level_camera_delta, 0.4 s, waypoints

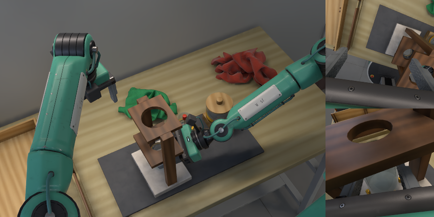R -80 1096 658, -92 32 -21, -22 0 97, 56. L -228 822 639, 0 100 0, 81 0 58, 110. Camera 1179, -5 79 61, 100 6 0

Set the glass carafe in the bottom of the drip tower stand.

R499512499500500500494 L500500500
